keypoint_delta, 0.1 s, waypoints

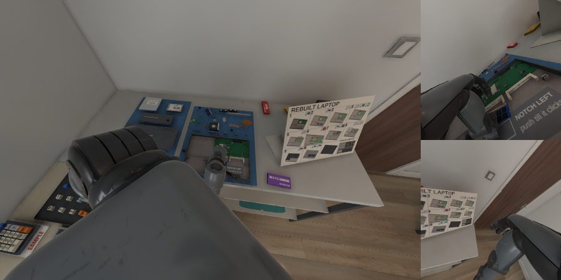R 555 231 108, 0 100 0, 74 0 68, 96, tips 17 -13 122, 29 106 123, 6 107 125, -18 107 121. L 53 631 337, 3 96 29, -14 29 -95, 19, tips 17 -22 108, 26 -70 109, 6 -44 75, -13 -40 67. Base. Head 48 55. Camera 661, 0 82 58, 100 0 0

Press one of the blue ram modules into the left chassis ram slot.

R500500500 L501503500499502496500500504t500500500i500500500m500500500r500500500 B500500500 E496499
